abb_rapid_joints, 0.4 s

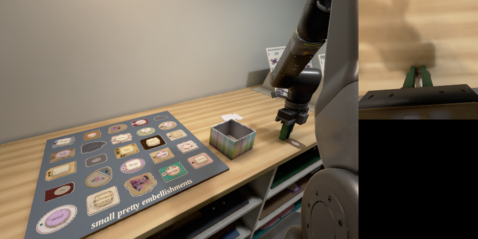R joints 45 50 87 0 43 -45, 374 -405 12, 0 0 -100, -1 -100 0, 14. Torso joints 461. Base. Camera 84 215 403, 77 -41 -49, -48 -88 -1
MoveAbsJ [45.0,50.2,87.0,0.1,42.7,-44.8], vmax, fine, tool0;
g_MoveTo 13.8;
Set_torso [461.0];
Set_base [0.0,0.0,0.0];

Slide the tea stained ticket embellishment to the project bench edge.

MoveAbsJ [46.4,49.4,89.2,0.1,41.3,-46.3], vmax, fine, tool0;
Set_base [0.0,-0.1,0.0];
